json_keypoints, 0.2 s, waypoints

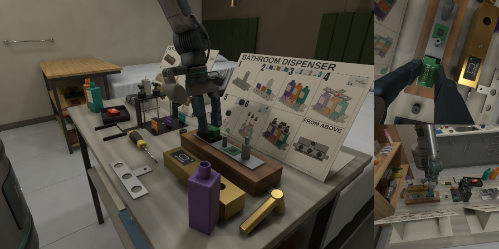R 616 -37 85, -3 -26 -97, -100 10 0, 33. Camera 195 -447 357, 60 69 -40, 75 -66 -2
{"arm": {"points": [619.4, -6.1, 201.1, 642.4, -40.0, 85.2, 590.0, -34.8, 85.3]}}

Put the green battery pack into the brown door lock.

{"arm": {"points": [619.3, -6.0, 196.3, 626.6, -38.1, 80.4, 605.9, -36.0, 80.4]}}
